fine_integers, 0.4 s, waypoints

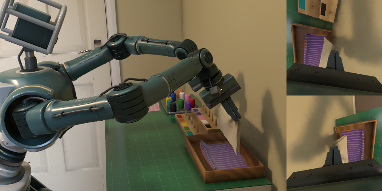R 643 -204 190, 51 -1 -86, -86 2 -51, 2. L 653 10 188, 51 -1 -86, 86 -3 51, 2. Base. Camera 237 -1355 582, 11 96 -25, 99 -13 -6
64347,-20436,18952,-18921,19409,-5294,232,65289,1001,18809,19468,18901,5280,189,0,0,0

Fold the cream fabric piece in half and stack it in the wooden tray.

66519,-20556,18105,-18775,19242,-5523,0,67431,960,17945,19286,18744,5457,0,4,-8,-1
